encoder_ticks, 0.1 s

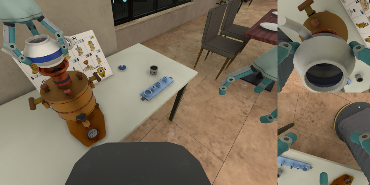R joints 127 67 -94 129 -106 131 75, 316 -308 308, 0 0 -100, -55 84 0, 108, tips 0 -62 147, 54 31 147, -54 31 147. L joints 123 47 -93 93 -120 140 30, 462 282 374, 0 0 -100, 82 57 0, 96, tips 0 57 147, 48 -27 146, -49 -28 147. Torso joints 256. Base. Camera 104 -2 570, 67 -1 -74, -2 -100 0
3496,2805,982,3515,837,3534,2902,108,0,-62,147,54,31,147,-54,31,147,3451,2579,985,3106,683,3645,2391,96,0,57,147,48,-27,146,-49,-28,147,256,0,0,2048

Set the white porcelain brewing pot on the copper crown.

3496,2805,982,3515,837,3534,2902,109,0,-63,147,55,31,147,-54,31,147,3449,2580,986,3107,683,3643,2392,81,0,34,144,18,-11,140,-19,-10,141,256,0,0,2048
